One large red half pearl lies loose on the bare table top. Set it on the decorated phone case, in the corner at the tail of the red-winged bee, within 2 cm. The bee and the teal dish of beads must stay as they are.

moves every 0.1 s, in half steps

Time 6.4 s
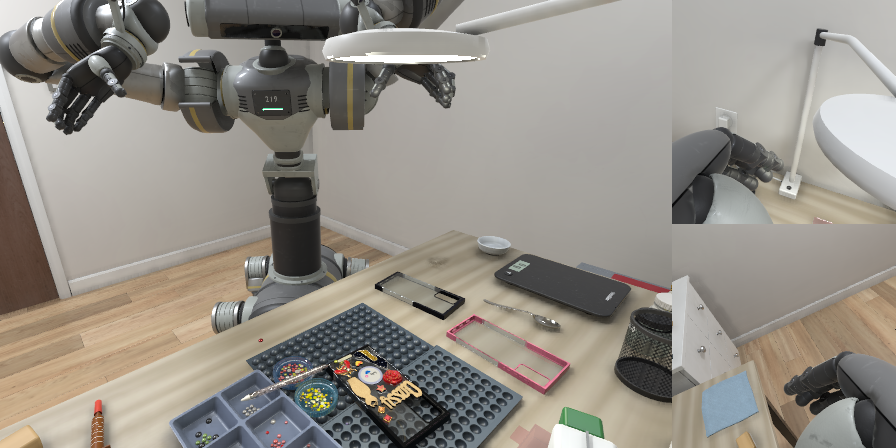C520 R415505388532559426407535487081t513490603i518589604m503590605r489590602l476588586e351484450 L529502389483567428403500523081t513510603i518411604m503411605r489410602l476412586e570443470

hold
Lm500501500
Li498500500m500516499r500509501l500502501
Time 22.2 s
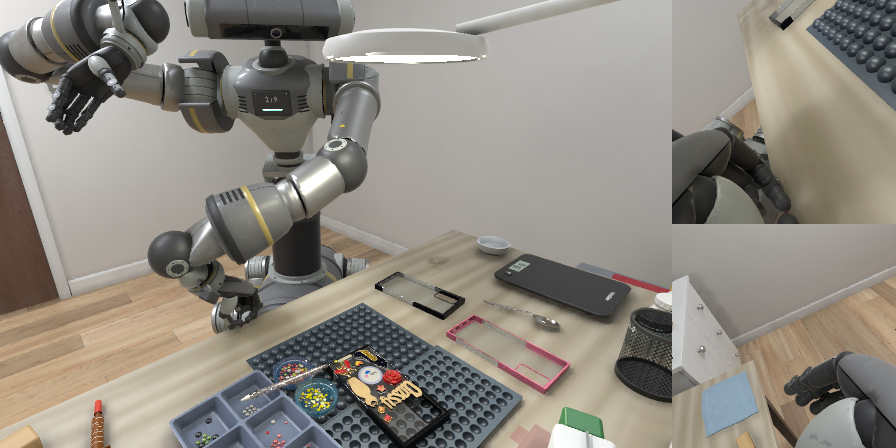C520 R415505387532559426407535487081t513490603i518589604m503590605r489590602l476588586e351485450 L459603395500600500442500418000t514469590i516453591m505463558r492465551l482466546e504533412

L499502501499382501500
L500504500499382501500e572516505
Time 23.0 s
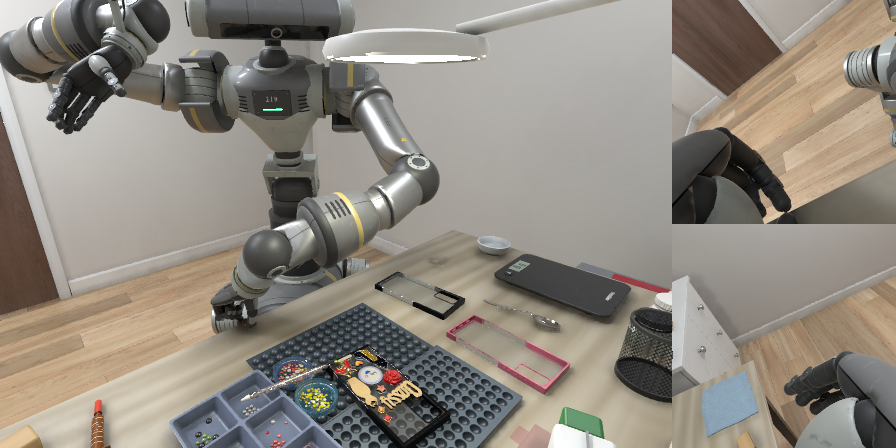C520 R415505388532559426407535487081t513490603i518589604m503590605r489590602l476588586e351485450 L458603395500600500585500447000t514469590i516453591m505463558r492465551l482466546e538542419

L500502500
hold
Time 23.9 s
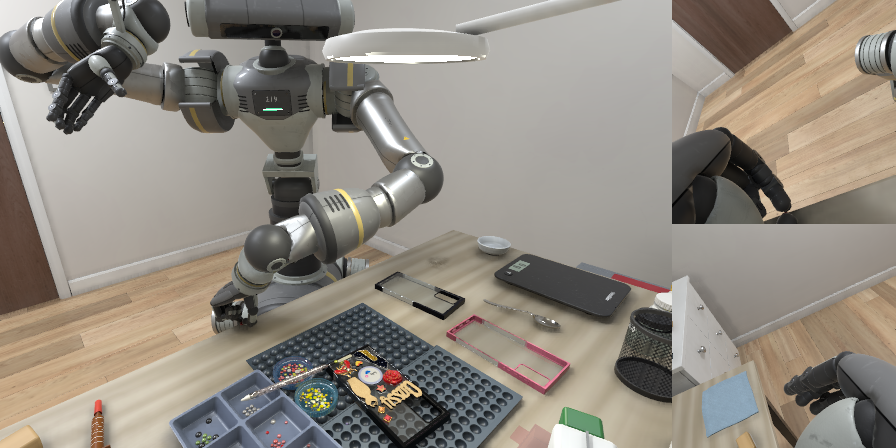C520 R415505388532559426407535487081t513490603i518589604m503590605r489590602l476588586e351485450 L458603395506600496587493452000t514469590i516453591m505463558r492465551l482466546e540541419

L499506501492500483500
hold
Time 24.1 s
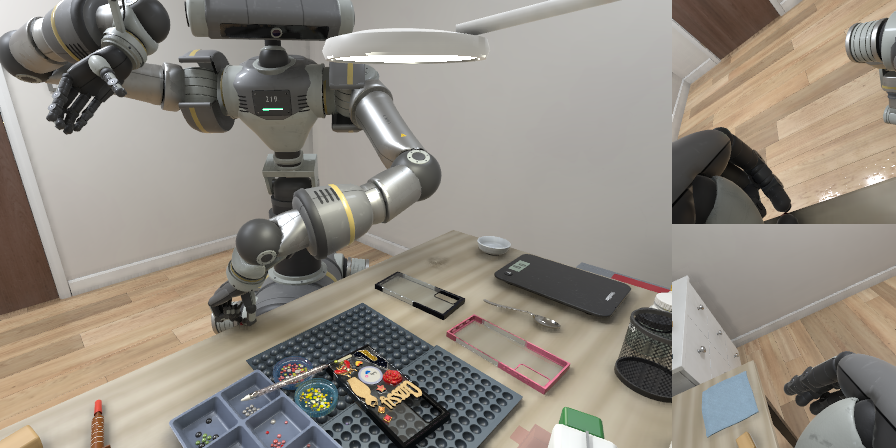C520 R415505388532559426407535487081t513490603i518589604m503590605r489590602l476588586e351485450 L458603395513599493587485452000t514470590i516454591m505463558r492465551l482466546e538539418

L500504500499502499500
Lt501497499
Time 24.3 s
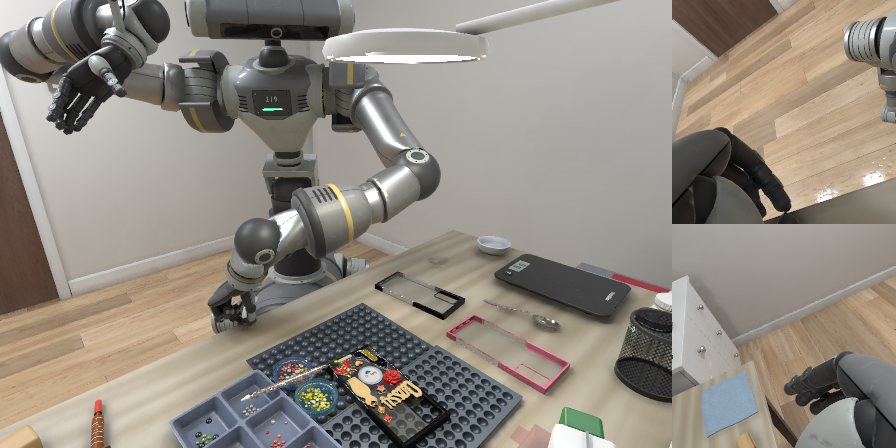C520 R415505388532559426407535487081t513490603i518589604m503590605r489590602l476588586e351485450 L458603395513599492586485452000t514470590i516454591m505463558r492465551l482466546e538539418

Lt501496498i500501500
L499504501m500500499l500500499
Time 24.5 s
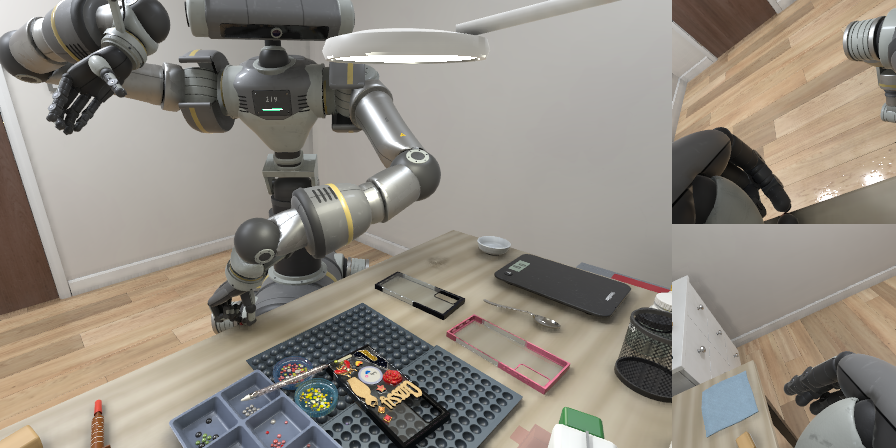C520 R415505388532559426407535487081t513490603i518589604m503590605r489590602l476588586e351485450 L458603395513599492586485452000t514470590i516454591m505463558r492465551l482466546e538539418

L496504501r500500499
hold
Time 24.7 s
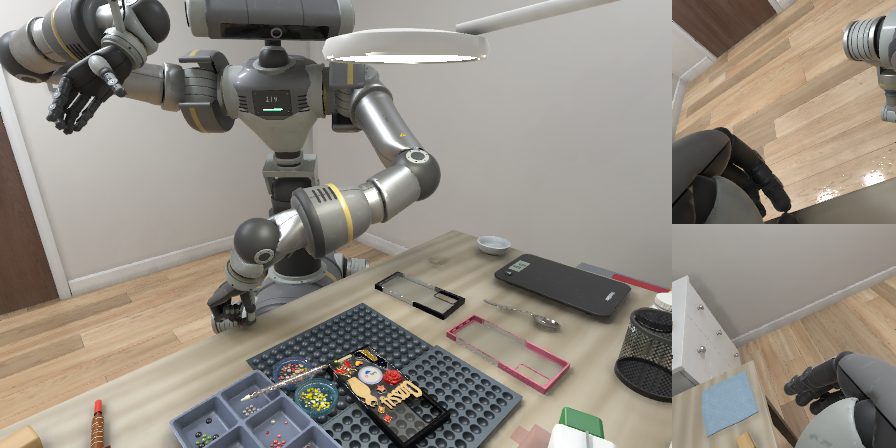C520 R415505388532559426407535487081t513490603i518589604m503590605r489590602l476588586e351485450 L457603395513599492586485452000t514469590i516454591m505463557r492465551l482466546e538539418

Li500502499m500500499
Lt500499500
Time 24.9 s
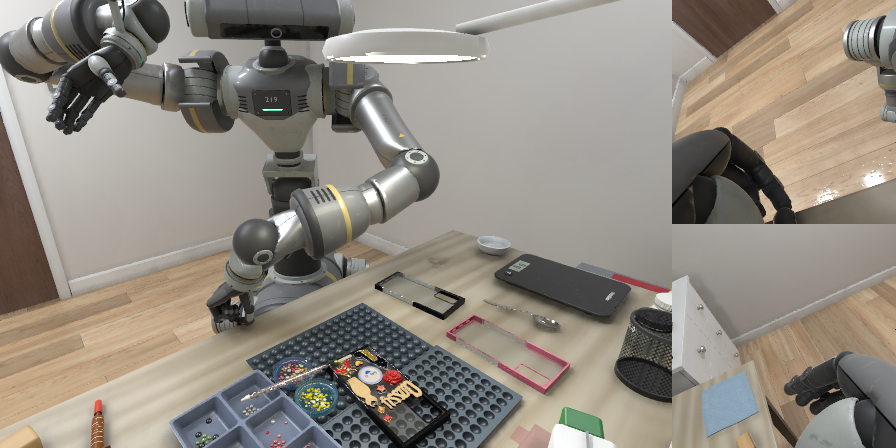C520 R415505387532559426407535487081t513490603i518589604m503590605r489590602l476588586e351485450 L457604395513599492586485452000t515466588i516454591m506463556r492465550l482466545e538539418

hold
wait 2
R500500500 L501496501
